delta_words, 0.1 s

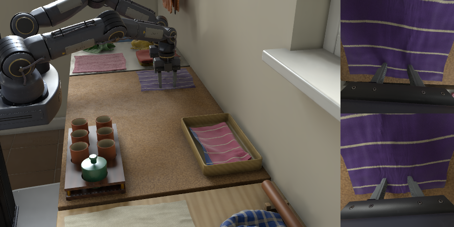R -22 663 1591, 0 100 -1, 99 0 15, 51. L -50 663 1774, 0 100 0, -99 0 -15, 51. Base. Camera 676, -1 45 89, 100 1 0

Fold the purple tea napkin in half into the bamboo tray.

R left 1 down 5 close 4 L left 1 down 5 away 1 close 4
